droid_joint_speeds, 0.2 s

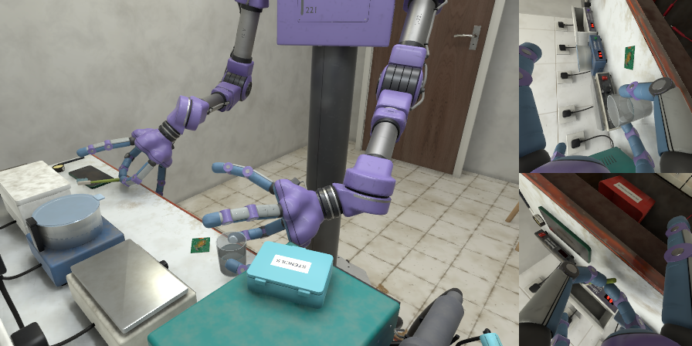R joints -9 15 105 -5 -80 -15, 541 -499 789, 48 -60 -64, 70 70 -14, 1, tips 0 -10 163, 135 0 167, 0 11 164, -132 0 169. L joints 35 -8 43 89 -71 -28, 758 -67 843, 36 -88 -31, -74 -6 -67, 161, tips 0 46 175, 135 0 163, 0 -135 163, -54 0 179. Camera 1251 175 1231, -85 -31 -43, -33 94 -2

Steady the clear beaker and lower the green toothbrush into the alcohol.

[0.08, 0.11, 0.41, 0.63, -0.62, 0.38, 1.00, 0.000, 0.000, 0.000, 0.000, 0.000, 0.000, 0.000, 0.000, 0.000, 0.000, 0.000, 0.000, 0.00, 0.00, 0.00, 0.00, 0.00, 0.00, 0.19, 0.000, 0.000, 0.000, 0.000, 0.000, 0.000, 0.000, 0.000, 0.000, 0.000, 0.000, 0.000]
